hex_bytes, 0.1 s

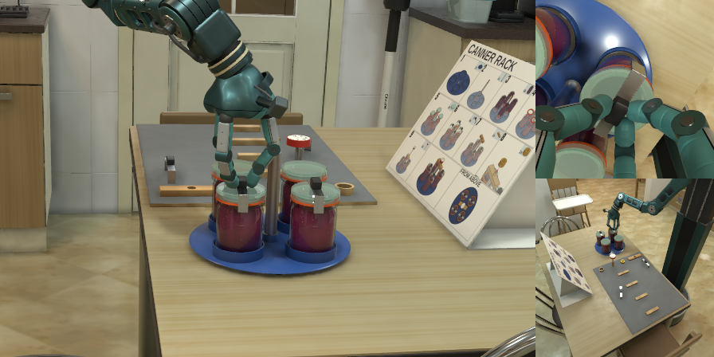R -25 382 1218, 0 100 0, -99 0 -11, 11, tips 0 -21 154, 9 5 152, -9 5 154. Base. Camera 509, 2 30 95, 100 -5 0

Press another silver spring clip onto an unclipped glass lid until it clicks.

8037F77C9800800800FFF800800800800800800800800800800800800
